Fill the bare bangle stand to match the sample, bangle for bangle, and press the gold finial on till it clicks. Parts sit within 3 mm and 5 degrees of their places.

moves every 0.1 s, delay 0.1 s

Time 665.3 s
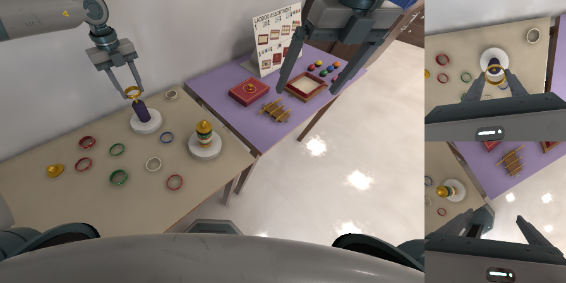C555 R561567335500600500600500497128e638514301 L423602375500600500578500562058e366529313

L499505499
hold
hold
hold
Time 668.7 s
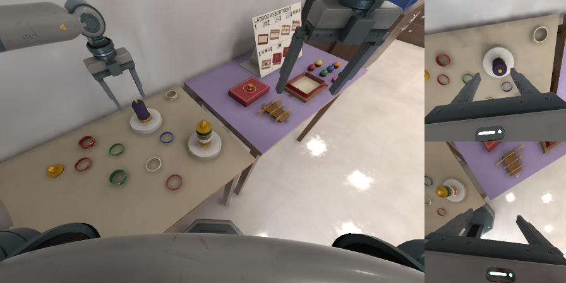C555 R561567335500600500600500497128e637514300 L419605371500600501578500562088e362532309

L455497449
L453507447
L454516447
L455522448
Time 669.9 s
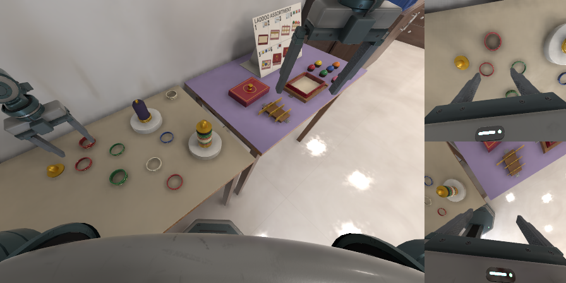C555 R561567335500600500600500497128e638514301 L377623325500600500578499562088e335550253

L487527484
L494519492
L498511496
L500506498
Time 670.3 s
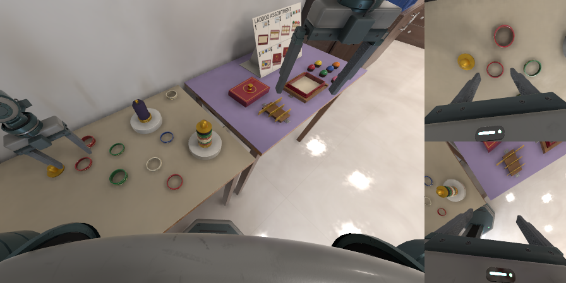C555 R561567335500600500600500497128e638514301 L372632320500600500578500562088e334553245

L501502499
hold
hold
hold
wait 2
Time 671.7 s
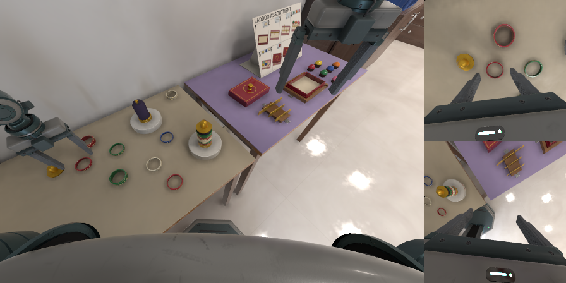C555 R561567335500600500600500497128e638514301 L373633320500600500578500562088e334553245

L500517499
L500524499
L500526499
L500520499
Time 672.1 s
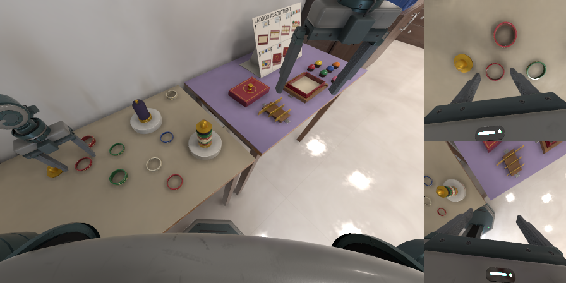C555 R561567335500600500600500497128e638514301 L373639320500600500578500562088e334553246

L501513499
hold
hold
hold
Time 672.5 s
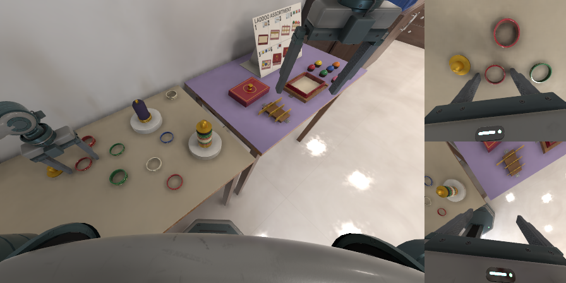C555 R561567335500600500600500497128e638514301 L373643320500600500578500562088e334553247

L500499499500500500460
L500499499500500500460
L500499499500500500479
hold
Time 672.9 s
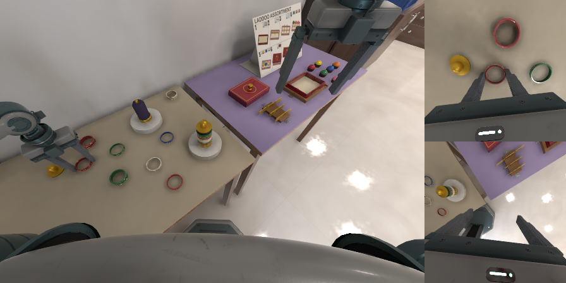C555 R561567335500600500600500497128e638514301 L372643320500600500578500562058e334553247

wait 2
L501490499
L502479500
L505463503
L510452508
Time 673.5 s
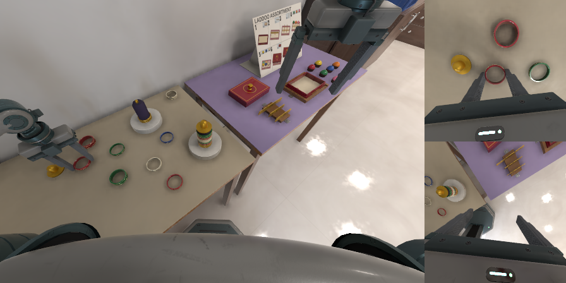C555 R561567335500600500600500497128e638514301 L373640320500600500578500562058e334553246

L518448518
L526449527
Re500501501 L533454535e507481551
L537458539e510476556
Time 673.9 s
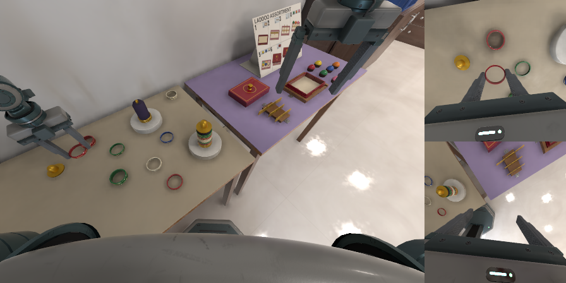C555 R561567335500600500600500497128e638514301 L378624326500600500578500562058e335551251

L539460542
L540461542
L540462542
L540463542
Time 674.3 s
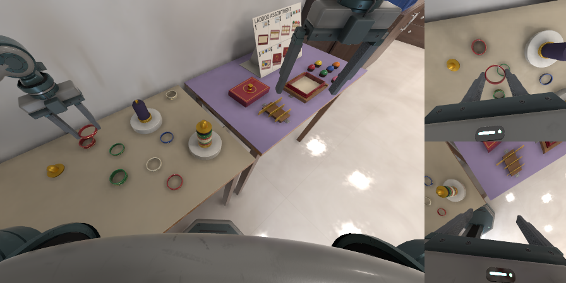C555 R561567335500600500600500497128e638514301 L390612339500600500578500562058e338544269

L541465544
L542468545e530473555
L544474546
L545481548
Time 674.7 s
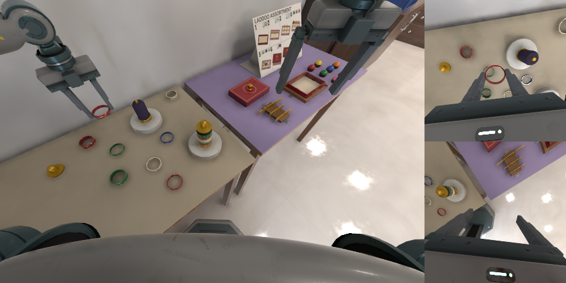C555 R561567335500600500600500497128e638514301 L403601354500600499578500562058e346535287

L546489548
L544496547
L538505539
L529512530
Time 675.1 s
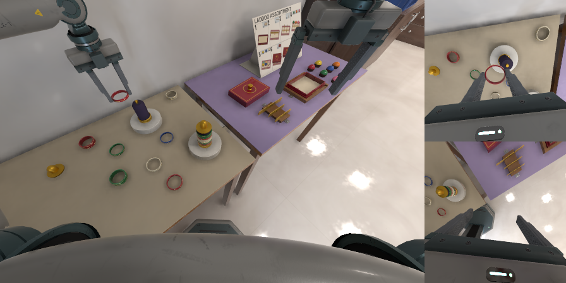C555 R561567335500600500600500497128e638514301 L417598369500600499578501562058e358530304

L517515518e517502519
L508514508
L503509502
L501505499
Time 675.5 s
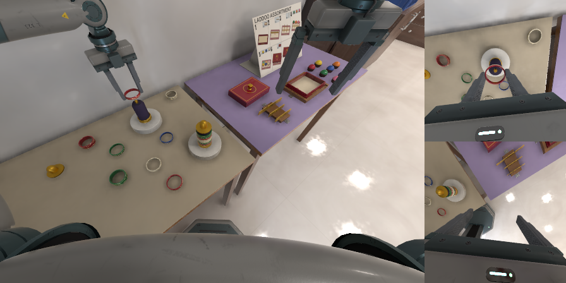C555 R561567335500600500600500497128e638514301 L422603375500600500578500562058e365530312

hold
hold
hold
hold
L500499499
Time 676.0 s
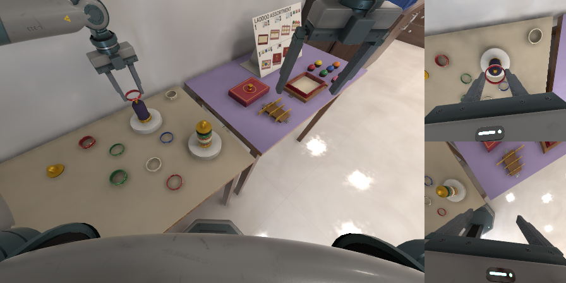C555 R561567335500600500600500497128e638514301 L423604375500600500578500562058e365530312

hold
L499499499
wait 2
L500506499
L500514499
L500526499
L500535499
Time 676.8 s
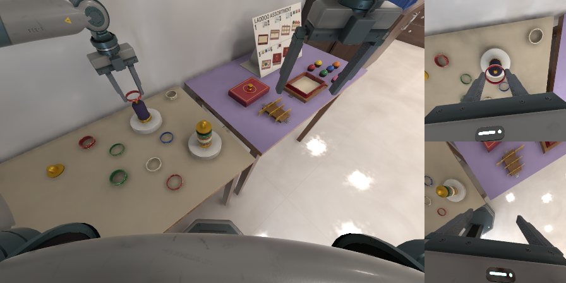C555 R561567335500600500600500497128e638514301 L422605375500600500578500562058e365531313

L500541498
L500543499
L500543499
L500541499e503518506
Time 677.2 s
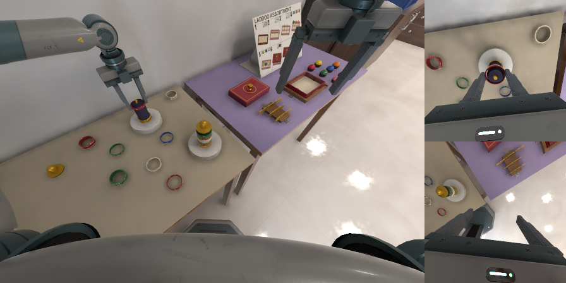C555 R561567335500600500600500497128e638514301 L422618375500600500578500562058e365537314

L500534499e503515505
L500526499e503510504
L500517499
L500509499501500500530
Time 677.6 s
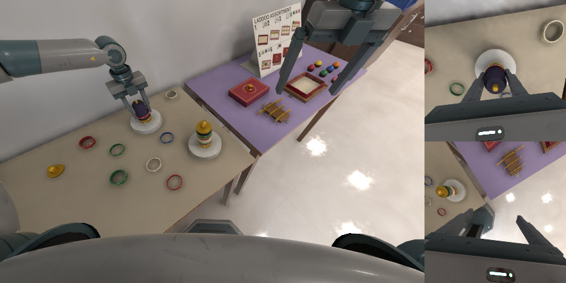C555 R561567335500600500600500497128e638514301 L422630375500600500578500562058e365542315

hold
hold
hold
hold
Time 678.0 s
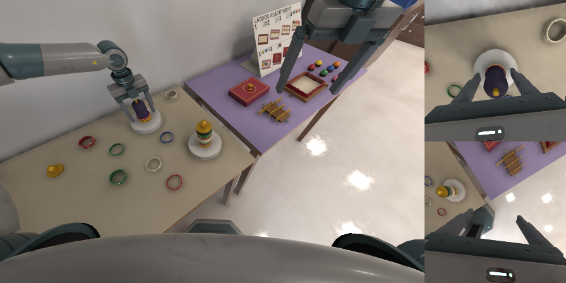C555 R561566335500600500600500497128e638514301 L422632375500600500578500562088e366543315

hold
L501490499
L500479499
L500463499
L500450499
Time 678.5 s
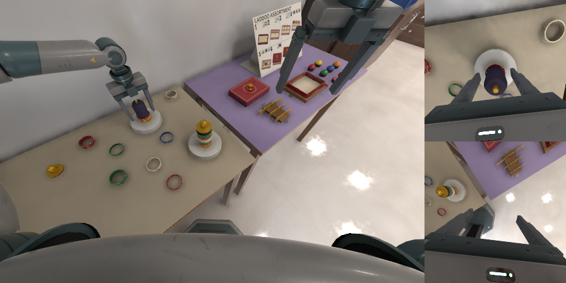C555 R561567335500600500600500497128e638514301 L422628375500600500578500562088e365542315

L499441497
L497438493e497474492
L490446481e489476483
L483457469
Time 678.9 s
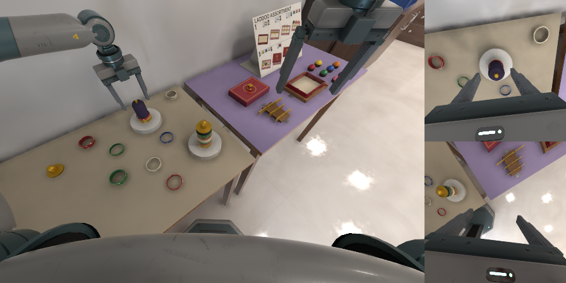C555 R561567335500600500600500497128e638514301 L422611374500600501578499562088e364535312

L475474456
L470490448
L468506444
L469519445
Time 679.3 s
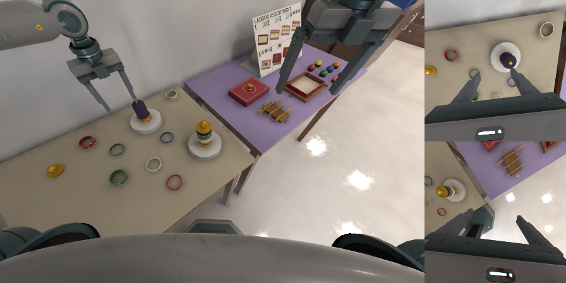C555 R561567335500600500600500497128e638514301 L414603361500600501578499562088e356532302

L472532450
L476542455e477522462
L478548460e482522467
L481551465e486521472
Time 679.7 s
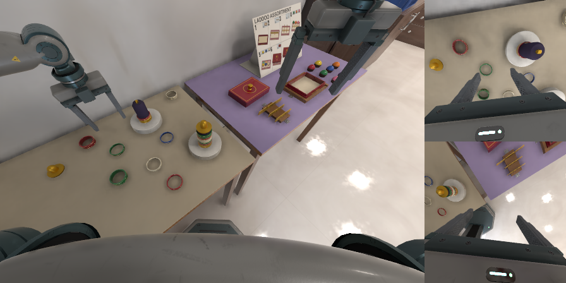C555 R561567335500600500600500497128e638514301 L405613346500600501578499562088e346539287

L486547473
L490542481
L495531489
L498521494
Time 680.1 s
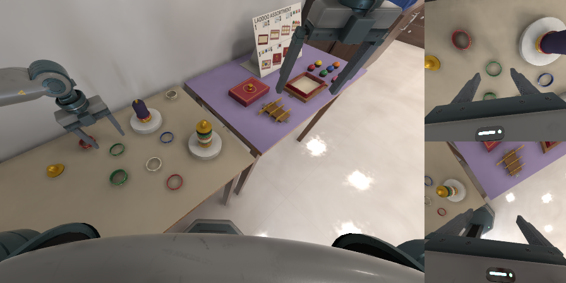C555 R561567335500600500600500497128e638514301 L400628338500600500578500562088e342545279

L500512497
hold
hold
hold
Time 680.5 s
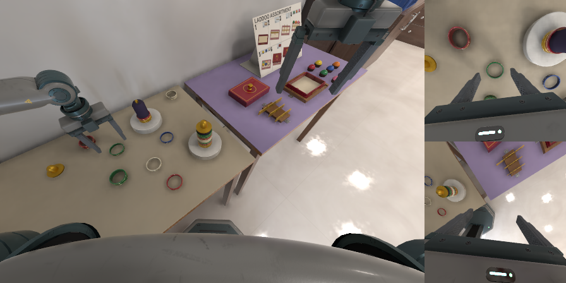C555 R561567335500600500600500497128e638514301 L400633337500600500578500562088e341546278

hold
L500509499
L500518499
L500526498
L500526499500500500500
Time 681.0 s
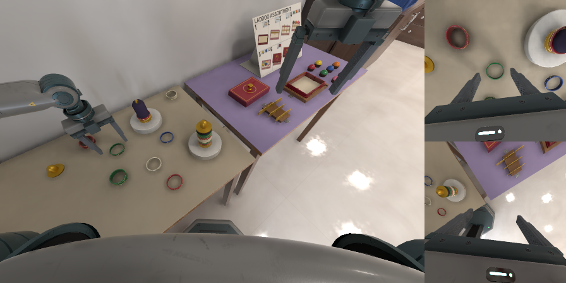C555 R561567335500600500600500497128e638514301 L400636337500600500578500562088e341547278

L501520499
L501512499
L501506499
hold
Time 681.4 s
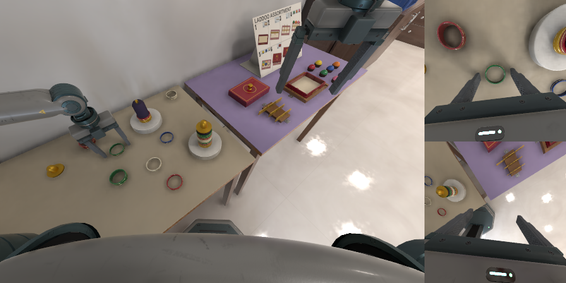C555 R561567335500600500600500497128e638514301 L400643337500600500578500562088e342549280

hold
L501499499500500500460
L501499499500500500460
L500499499500500500479
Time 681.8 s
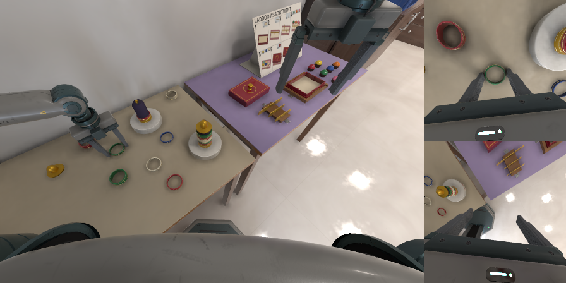C555 R561567335500600500600500497128e638514301 L400643337500600500578500562058e342550280

hold
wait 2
L501490499
L501479500
L503462502e501487500
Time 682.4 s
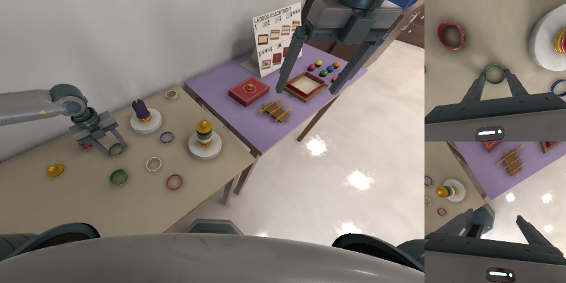C555 R561567335500600500600500497128e638514301 L400642337500600500578500562058e342550280

L504449505e502482502
L508441511
L511438517
L515438523
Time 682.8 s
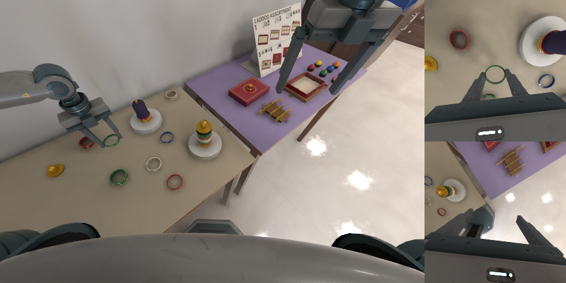C555 R561567335500600500600500497128e638514301 L401627339500600500578499562058e342545279

L517439527
L520442531
L522446535e524471537
L527457542e529473543
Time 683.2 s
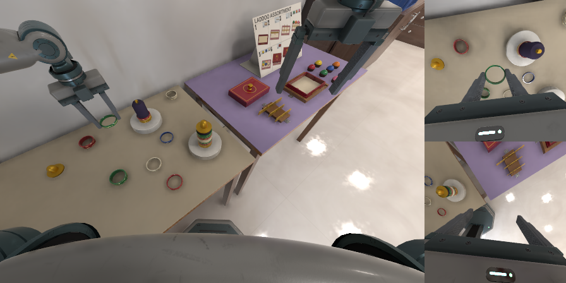C555 R561567335500600500600500497128e638514301 L406608348500600500578500562058e346538286

L530468548e534475547
L533481553
L533492554
L529504546
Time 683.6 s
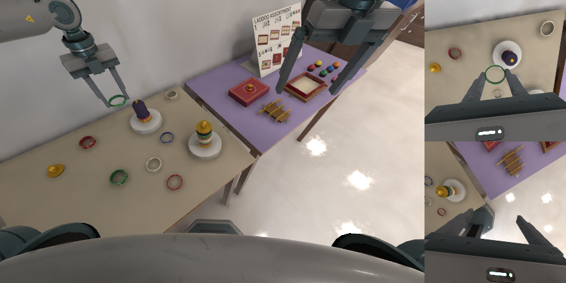C555 R561567335500600500600500497128e638514301 L416598364500600499578500562058e355530300

L522512535
L513515520
L506514509
L502510503
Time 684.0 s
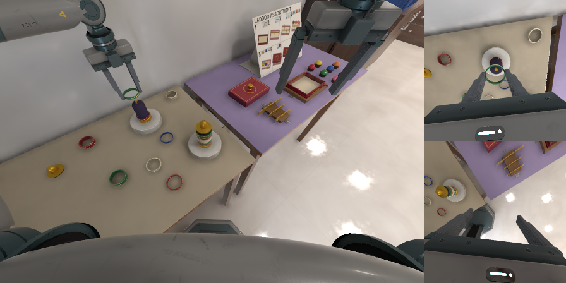C555 R561567335500600500600500497128e638514300 L422602375500600499578500562058e365530311

hold
hold
hold
hold
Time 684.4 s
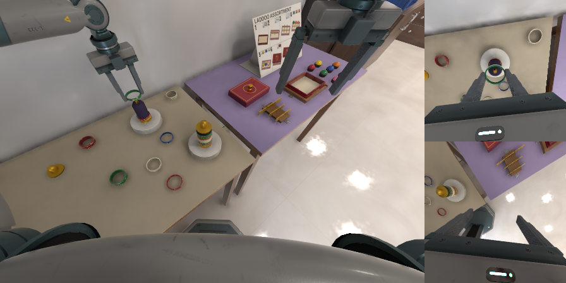C555 R561567335500600500600500497128e638514301 L423604375500600500578500562058e365531312

hold
L500506498
L500513498
L500523498
L500531499e502513505
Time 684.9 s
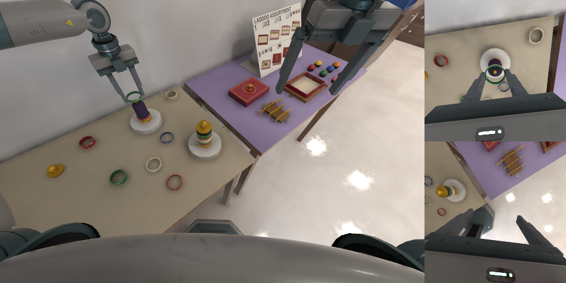C555 R561567335500600500600500497128e638514301 L423606375500600500578500562058e365532313

L500537499e502514505
L500540499
L500539499
L500537499
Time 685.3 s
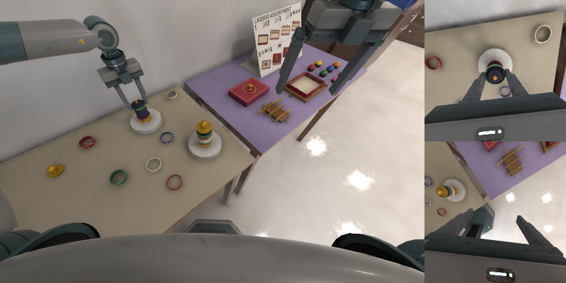C555 R561567335500600500600500497128e638514301 L423618375500600500578500562058e365536314

L500531499
L500524499
L500515499
L500508499500500500530
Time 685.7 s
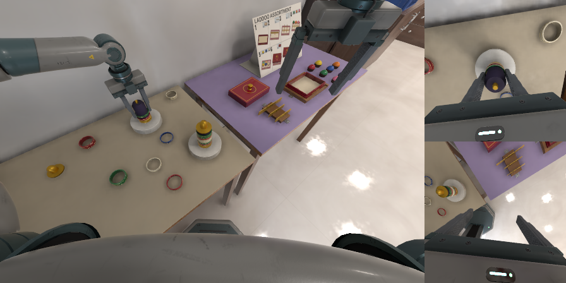C555 R561567335500600500600500497128e638514301 L422628375500600500578500562058e365541315

L501503499
hold
hold
L500499499
hold
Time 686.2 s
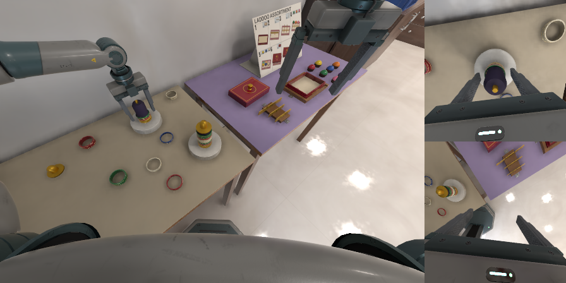C555 R561567335500600500600500497128e638514301 L423630375500600500578500562088e366542315

hold
L500489499
L500478499
L500461499e500480497
L501448499
L503440504
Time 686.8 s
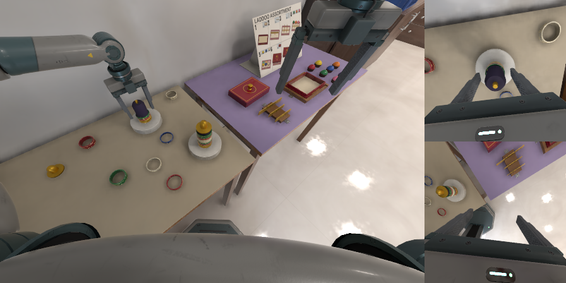C555 R561567335500600500600500497128e638514301 L422625375500600500578500562088e365540314

L507440511
L513452526
L520468540
L526485552
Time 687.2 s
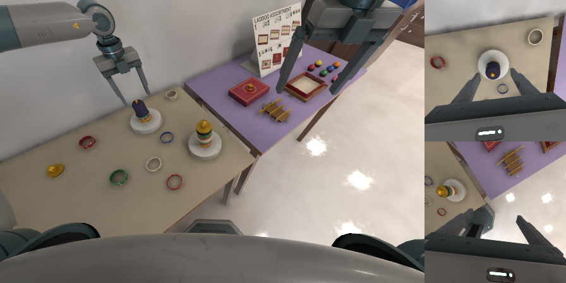C555 R561567335500600500600500497128e638514301 L424606379500600500578500562088e368532315

L529499557
L529512558e556508540
L527523556
L525534553
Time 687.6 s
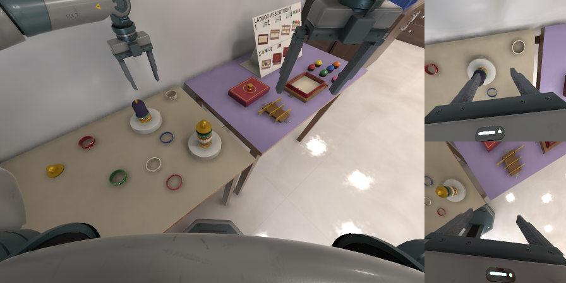C555 R561567335500600500600500497128e637514301 L432604396500600499578500562088e383531327

L524541550
L523546547
L521548543
L516546533
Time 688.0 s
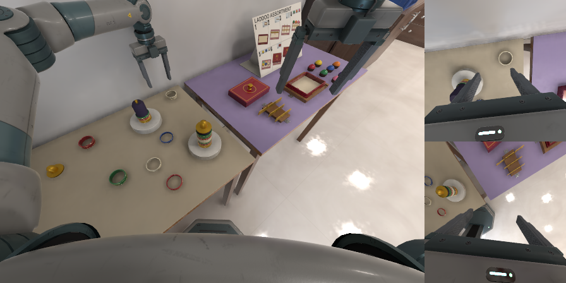C555 R561567335500600500600500497128e637514300 L440615413500600498578501562088e401539338

L511542523
L505532512
L502522505
L500513501
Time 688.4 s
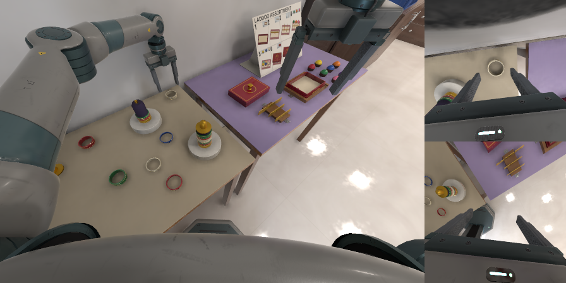C555 R561567335500600500600500497128e637514300 L445629422500600499578501562088e415549343

hold
L499503499
hold
hold
